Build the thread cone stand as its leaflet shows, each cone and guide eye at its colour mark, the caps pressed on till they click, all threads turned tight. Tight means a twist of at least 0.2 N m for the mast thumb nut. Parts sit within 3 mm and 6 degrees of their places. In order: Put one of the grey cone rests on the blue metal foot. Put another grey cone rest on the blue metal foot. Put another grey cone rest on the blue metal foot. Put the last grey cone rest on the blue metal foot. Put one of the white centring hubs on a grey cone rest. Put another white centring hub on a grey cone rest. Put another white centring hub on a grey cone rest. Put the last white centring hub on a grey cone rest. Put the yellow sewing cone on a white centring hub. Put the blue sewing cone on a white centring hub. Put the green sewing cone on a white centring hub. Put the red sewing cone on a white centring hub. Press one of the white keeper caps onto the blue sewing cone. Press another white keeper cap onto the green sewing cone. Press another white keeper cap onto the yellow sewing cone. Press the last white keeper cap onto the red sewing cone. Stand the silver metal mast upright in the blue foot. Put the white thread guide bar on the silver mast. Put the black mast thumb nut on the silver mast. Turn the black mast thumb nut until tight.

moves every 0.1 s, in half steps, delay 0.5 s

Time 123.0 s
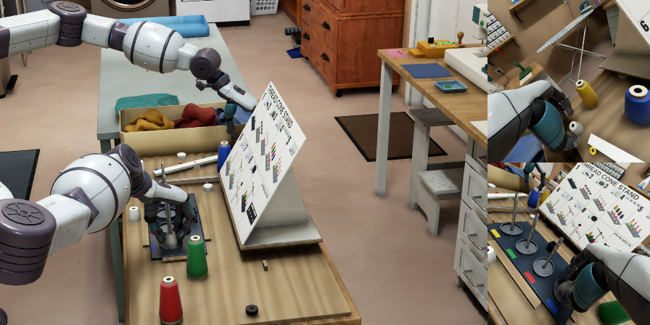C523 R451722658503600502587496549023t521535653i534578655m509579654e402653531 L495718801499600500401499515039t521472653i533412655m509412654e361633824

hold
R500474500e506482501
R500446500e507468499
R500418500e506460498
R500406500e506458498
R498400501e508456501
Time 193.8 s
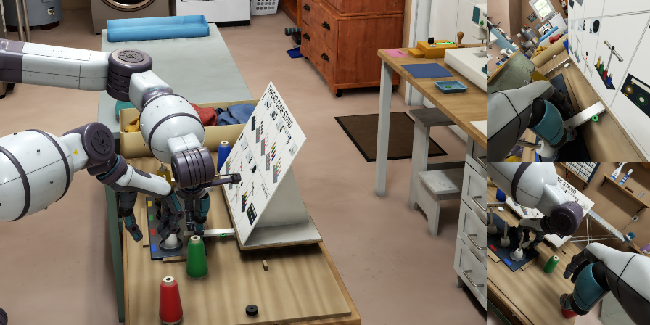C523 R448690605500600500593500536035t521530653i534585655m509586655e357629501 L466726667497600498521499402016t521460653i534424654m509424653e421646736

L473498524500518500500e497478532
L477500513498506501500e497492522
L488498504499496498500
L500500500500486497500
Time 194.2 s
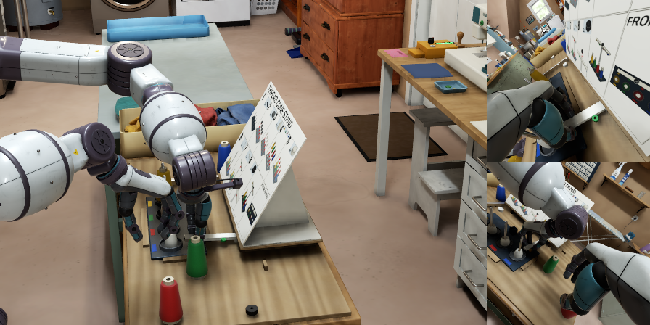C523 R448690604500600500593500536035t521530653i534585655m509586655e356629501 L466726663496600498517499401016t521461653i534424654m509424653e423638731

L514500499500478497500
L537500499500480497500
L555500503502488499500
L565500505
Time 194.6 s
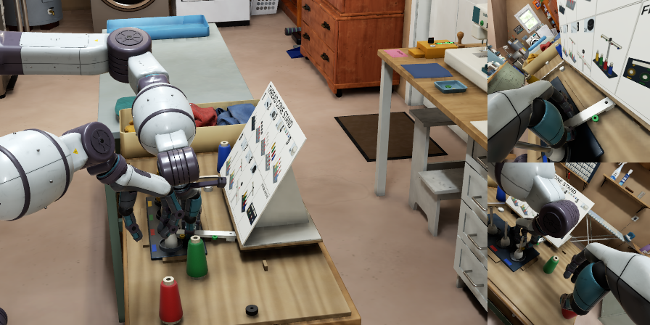C523 R447690605500600500593500536035t521530653i534585655m509586655e356629501 L461726668496600498504498400016t521461653i534424654m509424653e422632737

L563500506e503498472
L554500501500500500500
L543498497498498501500e500514477
L527500486498498501500t503470489e498526478
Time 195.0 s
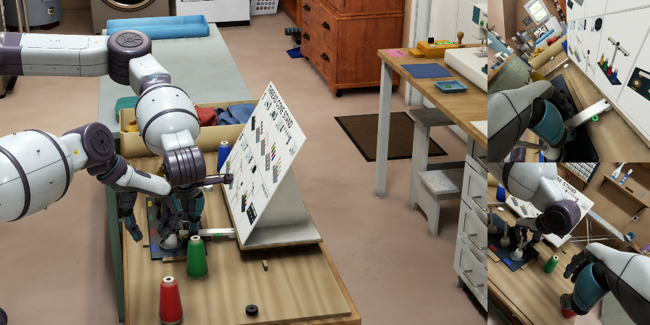C523 R447690605500600500593500536035t521530653i534585655m509586655e356629501 L464726668498600498517498401016t521460653i534424654m509424653e422634735

L512502480e498524478
L497502477
L485500481
L475500491499502498500
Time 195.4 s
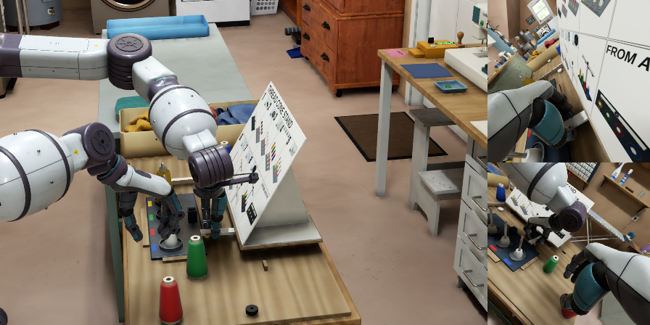C523 R448690605500600500593500536035t521530653i534585655m509586655e357629501 L477726669497600498519499402016t521461653i534424654m509424653e423635729

L469500496500504500500
L467500500500504500500
L468500497500504500500e501482514
L469500499500504500500e503468508
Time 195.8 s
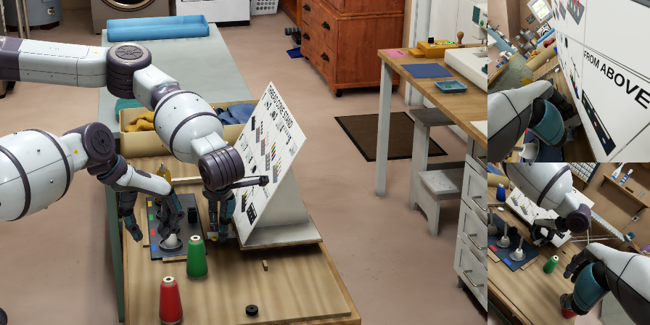C523 R448690605500600500593500536035t521530653i534585655m509586655e357628501 L480726665495600498520499402016t521461653i534424654m509424653e423640724

L468498497500504500500e502472509
L468500497
L469500499500504500500
L474500500
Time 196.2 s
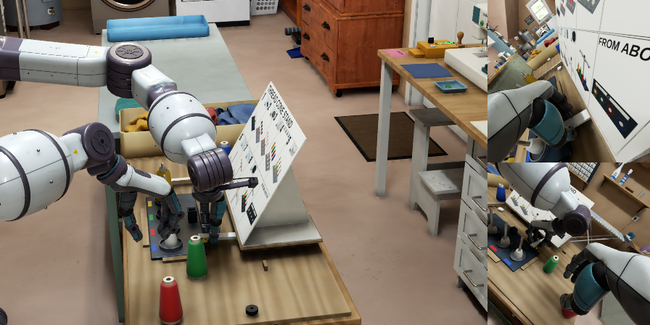C523 R448690605500600500593500536035t521530653i534585655m509586655e356628501 L474726664496600498518498402016t521461653i534424654m509424653e423640727

L479498499
L487500500
L496500501500500503500
L500500500
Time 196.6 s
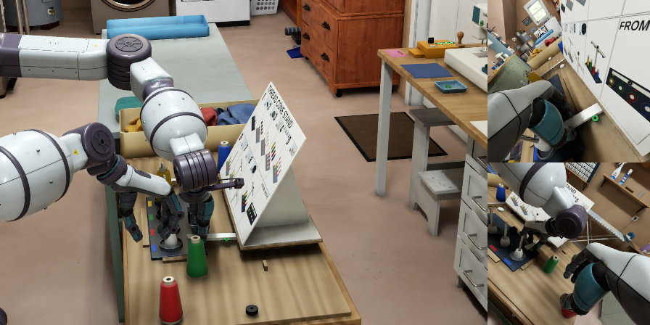C523 R447690605500600500593500536035t521530653i534585655m509586655e356628501 L468726663496600498515498401016t521461653i534424654m509424653e423635730

hold
hold
hold
L500498500502498496500
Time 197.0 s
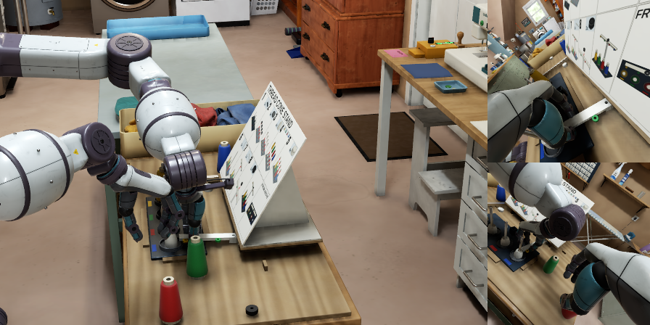C523 R448690605500600500593500536035t521530653i534585655m509586655e356628501 L463726663497600498514498401016t521461653i534424654m509424653e423635732

L500496500502498493500
L499498498501500489500e494548518
L501498504502498486500e485592529
L514502522501498489500
L534498537501502494500e499490521
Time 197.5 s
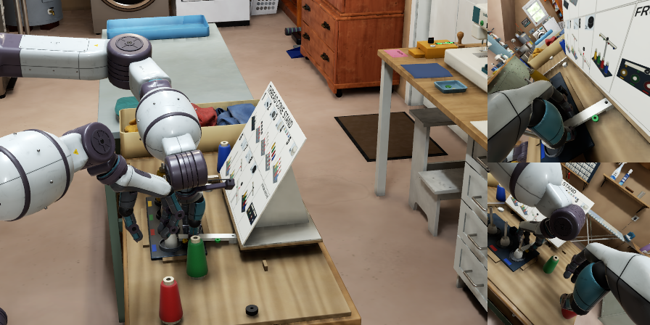C523 R448690605500600500593500536035t521530653i534585655m509586655e356628501 L463726663495600497514498401016t521461653i534424654m509424653e423635732

L540500548500504497500e501466524
L536500553500506497500e499476531
L530498561500508497500
L522498564500508500500
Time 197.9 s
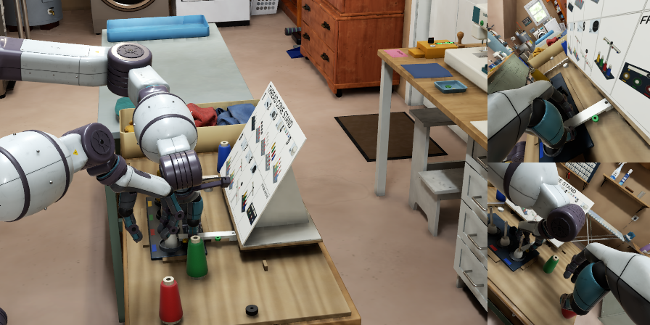C523 R447690604500600500593500536035t521530653i534585655m509586655e356629501 L463726663502600499515498401016t521461653i534424654m509424653e421645735

L515498567500506500500
L508500565500506500500e487486555
L500500566500506500500e484484561
L495498565502508499500e481484563
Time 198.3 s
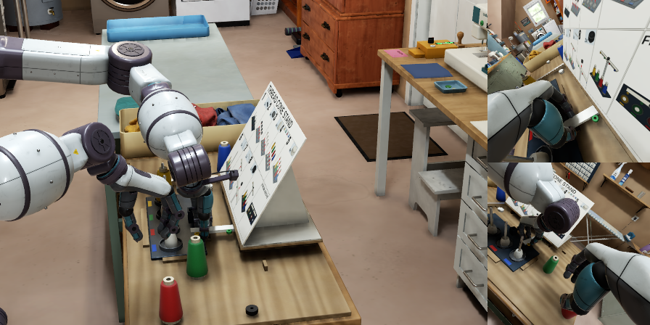C523 R448690605500600500593500536035t521530653i534585655m509586655e356628501 L471726672505600499512499401016t521461653i534424654m509424653e421642740

L488498563502518499500e478482566
L483500556500526500500e476480567
L482498545500530500500e477478561
L482500532500532500500e478480553
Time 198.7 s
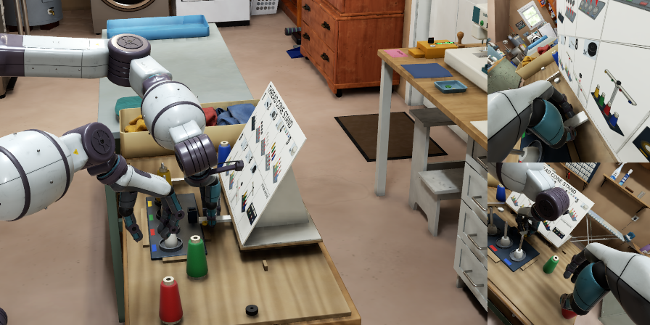C523 R448690605500600500593500536035t521530653i534585655m509586655e356629501 L474726686504600499507498400016t521461653i534424654m509424653e418639752

L485498519500534500500e480480543
L485500514500534500500e483482536
L489500509500534500500e485482532
L491498505502534499500e485482529
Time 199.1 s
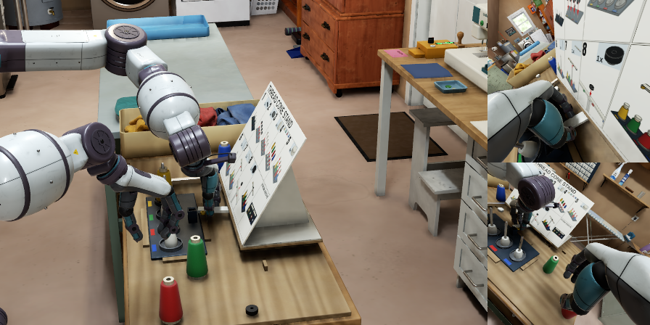C523 R448690605500600500593500536035t521530653i534585655m509586655e356629501 L472726699505600498495499400016t521461653i534424654m509424653e414636765

L491500502500534500500
L493498498499534498500e482500529
L495500497499532498500
L495500491500532500500
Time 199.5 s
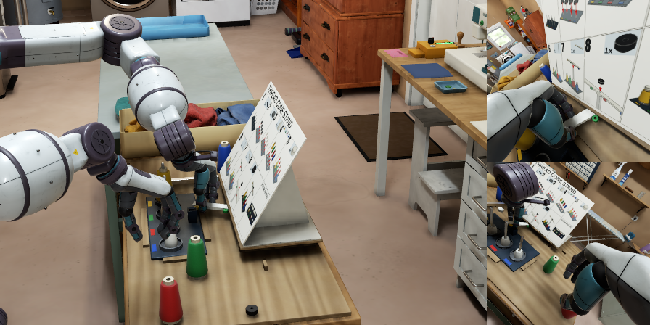C523 R447690605500600500593500536035t521530653i534585655m509586655e356629501 L469726704504600497471498404016t521461653i534424654m509424653e410632774

L498500491501526502500
L499498493502520503500
L501498494505510506500
L500500497506504508500
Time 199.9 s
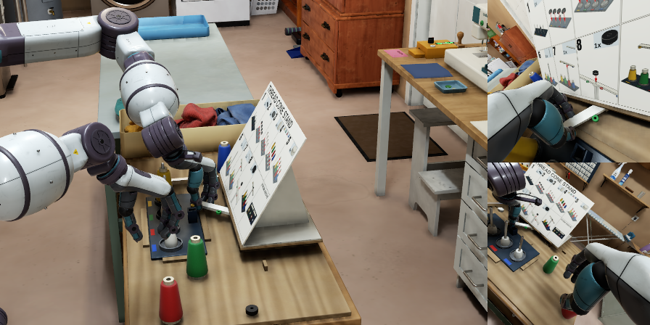C523 R448690605500600500593500536035t521530653i534585655m509586655e356629501 L467726705503600497448499415016t521461653i534424654m509424653e407629780

L496500498505504506500
L491500505502506503500
L488500507501508502500
L487500510500510500500
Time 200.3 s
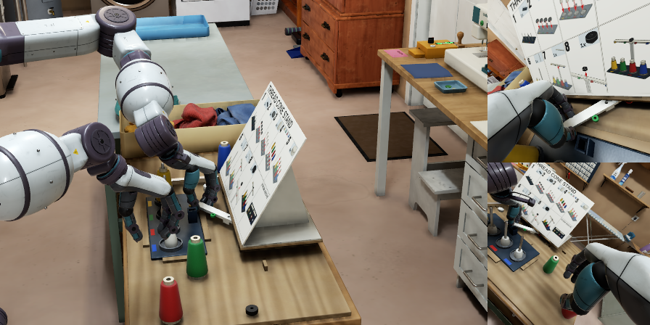C523 R447690605500600500593500536035t521530653i534585655m509586655e356629501 L466726703501600498432499427016t521461653i534424654m509424653e406628783

L487500510500514500500
L490500510500516500500
L494500512500516500500e488484520
L495498514500518500500e486484521
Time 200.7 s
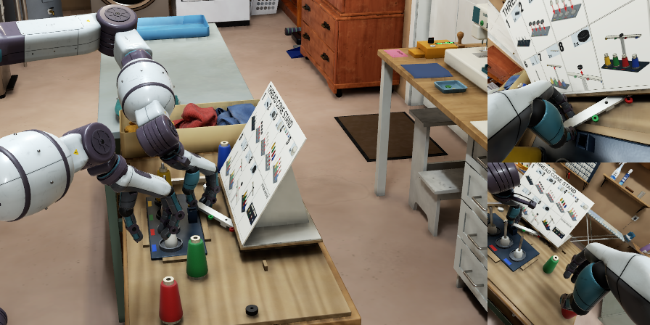C523 R448690605500600500593500536035t521530653i534585655m509586655e356629501 L465726703496600501429498429016t521461653i534424654m509424653e406627782

L498498514500518500500
L500500516499518498500
L501500514499516498500
L503498510500514500500
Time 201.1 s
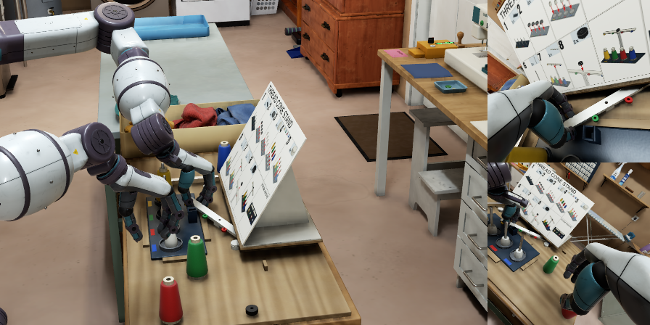C523 R448690605500600500593500536035t521530653i534585655m509586655e356629501 L463726705496600502423499436016t521461653i534424654m509424653e404627785

L502498506
hold
hold
hold
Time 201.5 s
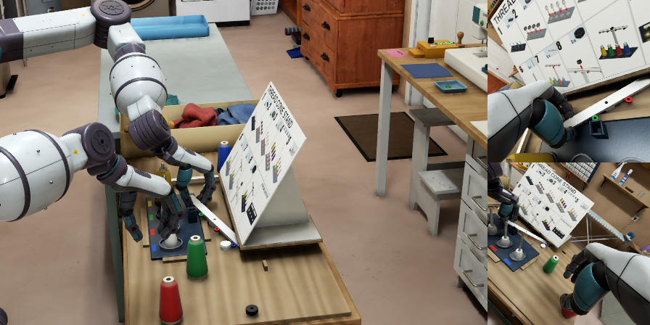C523 R448690605500600500593500536035t521530653i534585655m509586655e356629501 L462726708497600503415499447016t521461653i534424654m509424653e401624790

Lt502470488m499514494
hold
hold
L502502499497500500500
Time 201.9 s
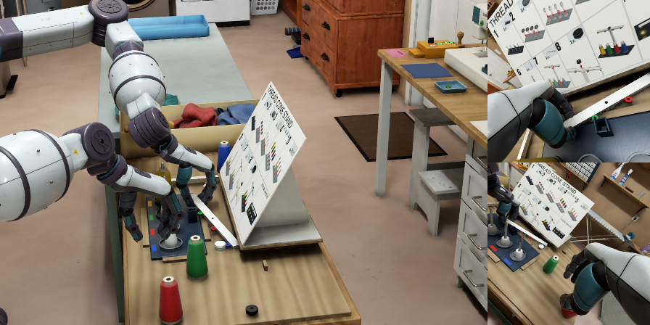C523 R448690605500600500593500536035t521530653i534585655m509586655e356629501 L463726710497600504412499452016t521461653i534424654m509424653e399624792

L503502500494498499500
L501500502492496496500
L500498503491498495500
L496500511491504495500
L489500519492510496500e470496533
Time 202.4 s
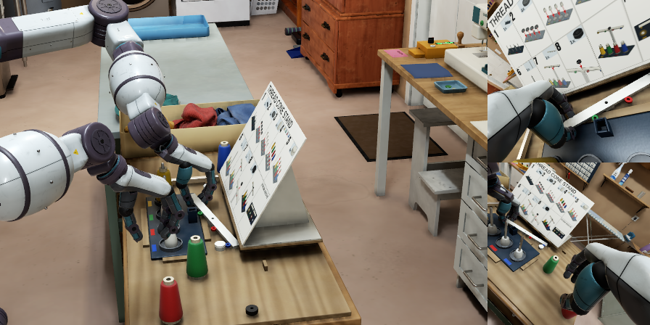C523 R448690605500600500593500536035t521530653i534585655m509586655e356629501 L463726710497600503412499452016t521460653i534424654m509424653e399624792

L486490518496514498500
L488474514497512500500
L493454508
L500436503500504500500e485462514
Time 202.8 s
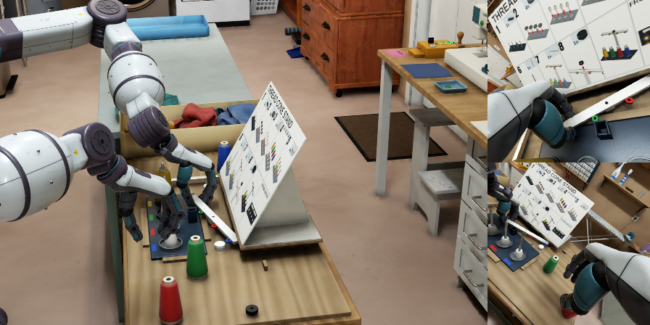C523 R448690605500600500593500536035t521530653i534585655m509586655e356629501 L463726710499600498413498451016t520460653i534424654m509424654e397625795

L500430500500514500500e481454515
L498434501500524500500e473456521
L501438504500532500500e463460531
L499446508500538500500e459466532
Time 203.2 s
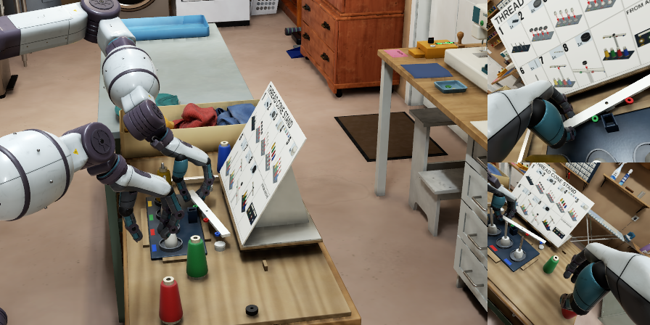C523 R447690605500600500593500536035t521530653i534585655m509586655e356628501 L461723713500600495409498459016t520460653i534425654m509424654e392623801

L500446513499538498500
L500450516500538500500
L499454521500538500500
L501454527500538500500
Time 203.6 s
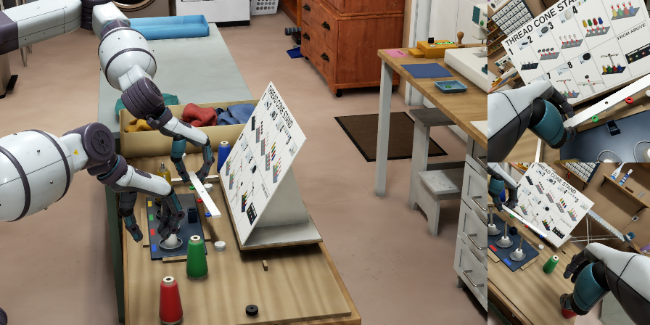C523 R448690605500600500593500536035t521530653i534585655m509586655e356629501 L461708713500600496405498470016t520460653i534425654m509424654e387614805

L500460536499538498500e446476532
L499466541499538498500t504470489
L499474547498538501500
L499482551498538501500
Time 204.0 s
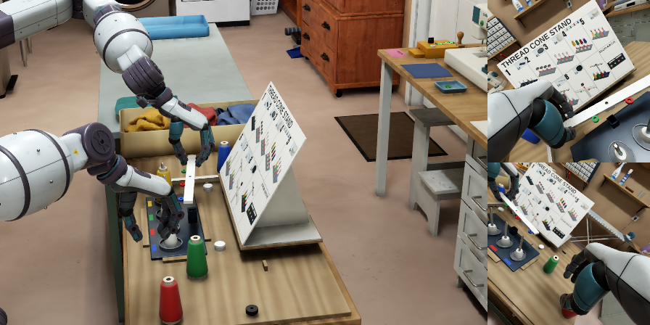C523 R447690605500600500593500536035t521530653i534585655m509586655e356628501 L460698716499600497400499498016t520460653i534425654m509424654e378608812

L500492556498538501500
L499502554498538501500
L499508554498538501500
L499512554500538500500
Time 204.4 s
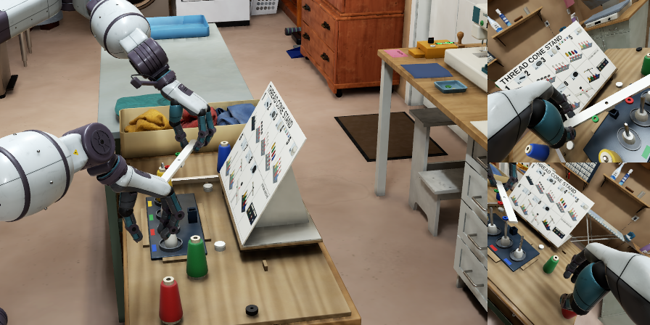C523 R448690605500600500593500536035t521530653i534585655m509586655e356629501 L460690723499600498403499526016t521460653i534424654m509424654e368603818

L498516552501538502500e484528512
L498518550500538503500e490528510
L498522550500538503500e495534506
L498528550500538503500e495534506
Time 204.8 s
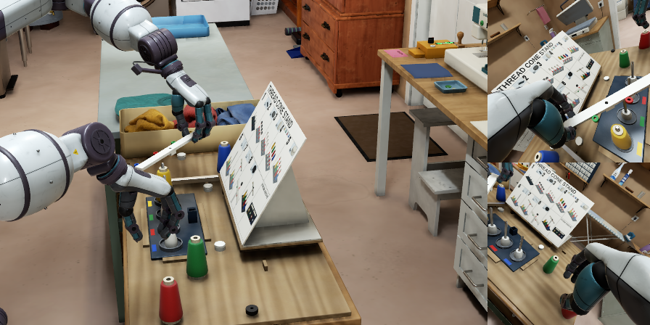C523 R448690605500600500593500536035t521530653i534585655m509586655e356629501 L460688734498600498415499552016t521460653i534424654m509424654e358604824

L499532557498534501500
L498540565500526500500
L495558578501516502500
L497562584e486530508
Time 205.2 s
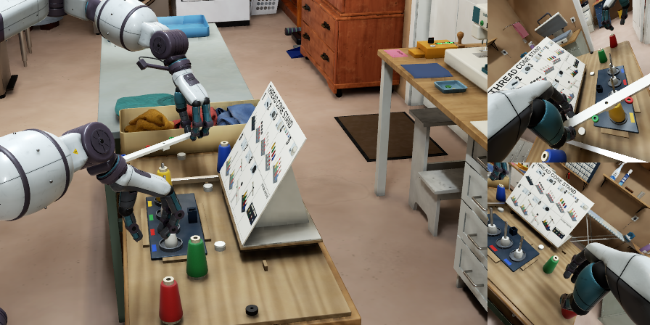C523 R447690605500600500593500536035t521530653i534585655m509586655e356628501 L459692745497600498433499574016t521460653i534424654m509424654e354610827

L497572584e488528507
L496576576e489530506
L496580564e498532501
L497582548
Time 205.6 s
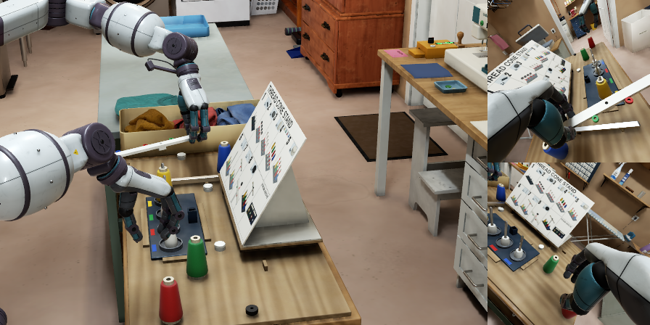C523 R447690605500600500593500536035t521530653i534585655m509586655e356628501 L459699758496600499451499587016t521460653i534424654m509424654e353618829

L501572527
L500560510
L500532500
L500510500t503477492i498510497m499511496
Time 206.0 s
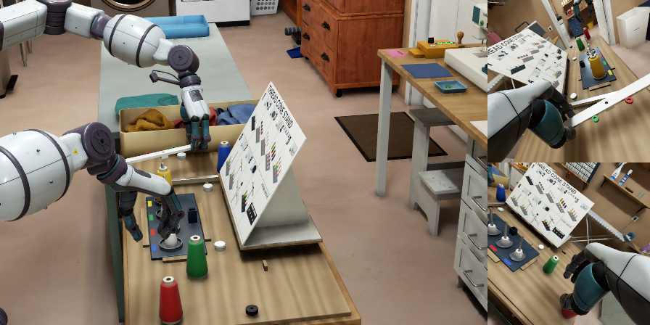C523 R448690605500600500593500536035t521530653i534585655m509586655e356629501 L458715775496600499452499588016t521460653i534424654m509424654e349624830

Lt501492498i499504499m500504499
Lt500501500i500499500m500500499
Lm500499500
Li500499500
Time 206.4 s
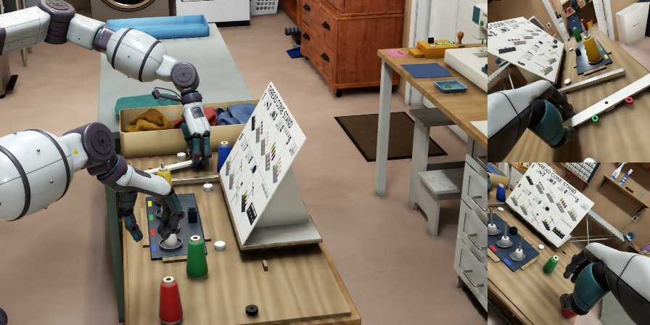C523 R448690605500600500593500536035t521530653i534585655m509586655e356629501 L458729780495600499452499588016t521460653i534424654m509424654e351631830

Lt500500499m500499500
Lt500502500i500497500m500497500
Lt500507500i500492500m500492500
Lt500510500i500489500m500490500
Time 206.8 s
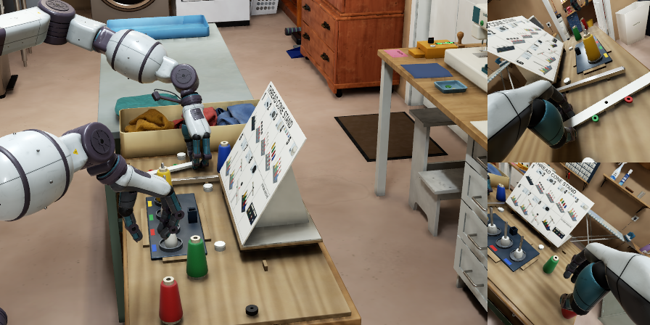C523 R447690605500600500593500536035t521530653i534585655m509586655e356629501 L458729780496600499452499588019t521462653i534423654m509423654e351632830

Lt500508500i500493500m500493500
Lt501503500
hold
hold
hold
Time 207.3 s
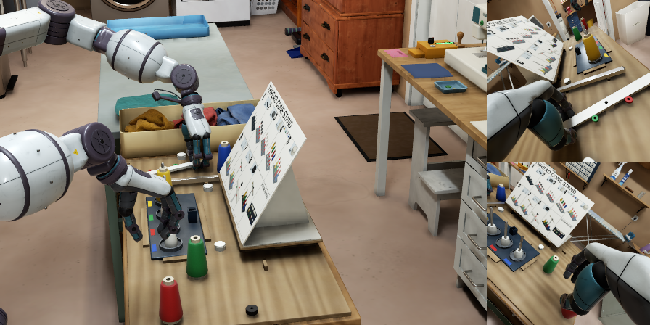C523 R447690605500600500593500536035t521530653i534585655m509586655e356629501 L458729780496600499452499588029t521467653i534418654m509417654e351632830

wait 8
L500474500t500503500i499497500m500497500
L502448499500496500500e489472506
L505432496502484499500
L507432492502472499500
L517432489502466499500
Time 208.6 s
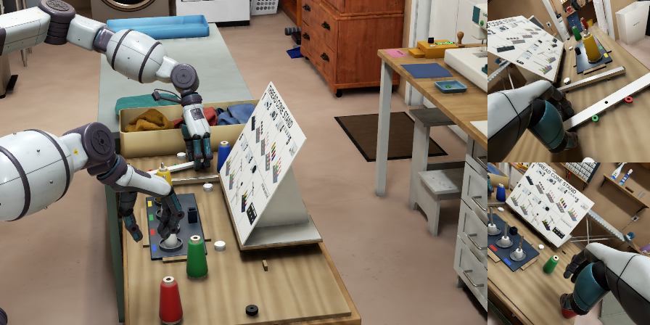C523 R448690605500600500593500536035t521530653i534585655m509586655e356629501 L458729780496600499452499588039t522472653i534412654m509412654e351632830

L525436486502466499500e490462503
L532440483502466499500e499458498
L537442479500464497500e506456495
L540446476500464497500
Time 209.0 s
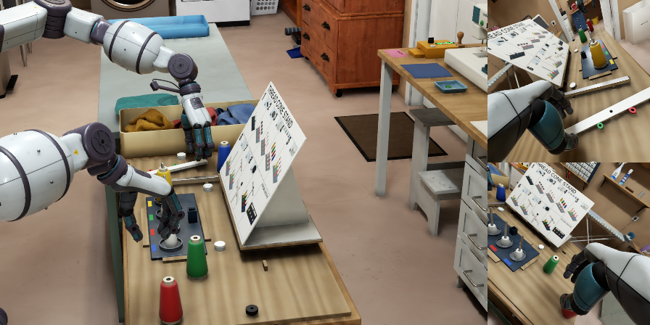C523 R448690605500600500593500536035t521530653i534585655m509586655e357629501 L459719779496600500445498583044t521474653i533410654m509410654e348627831

L542454475502466499500
L549458472500466497500
L552470469500466497500
L545494473500470497500
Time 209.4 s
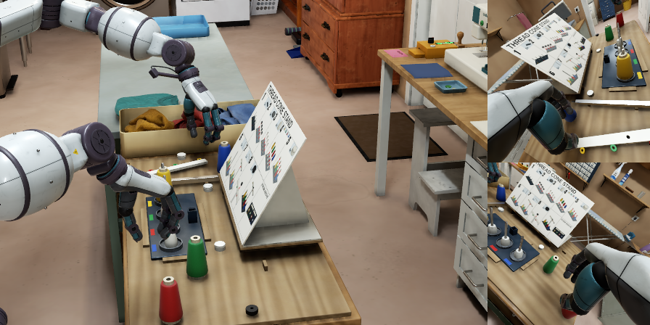C523 R448690605500600500593500536035t521530653i534585655m509586655e356629501 L464705776497600500425498567045t521474653i533410654m509410654e346620831

L534514481500476497500
L518530491502482499500e523492487
L508534497502486499500e520498490
L502522499e508502497
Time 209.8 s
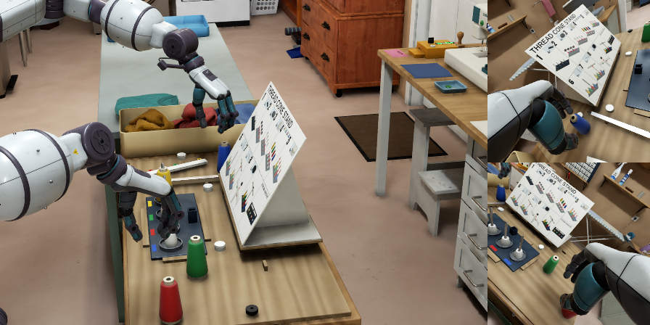C523 R447690605500600500593500536035t521530653i534585655m509586655e357629501 L474696771498600500411499545045t521474653i533410654m509410654e351611829

Le500502500
hold
hold
hold
